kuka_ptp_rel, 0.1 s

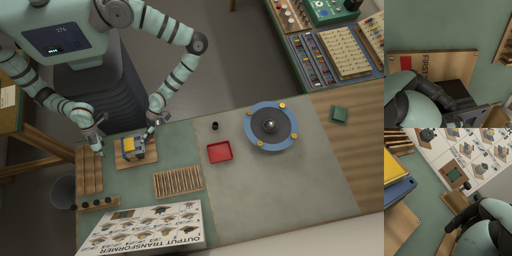R joints 16 -1 -43 103 15 -108 78, 388 5 109, 1 -5 -100, 100 1 1, 28, tips 13 11 104, 12 68 105, 5 37 62. L joints 24 64 -75 112 -33 -21 -77, 384 179 95, 77 -63 8, 0 12 99, 1, tips 13 -32 105, 18 -45 105, 4 -46 105. Torso joints 382. Base. Camera 776 393 1097, -38 1 -93, 20 98 -7

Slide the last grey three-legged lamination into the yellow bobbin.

R: GRIP(28.7)
L: GRIP(4.4)
L: SET_thumb({thumb_x -0.3, thumb_y 3.2, thumb_z 0.7})
L: SET_index({index_x 0.3, index_y -2.6, index_z 0.6})
L: SET_middle({middle_x 0.0, middle_y -2.8, middle_z 0.8})
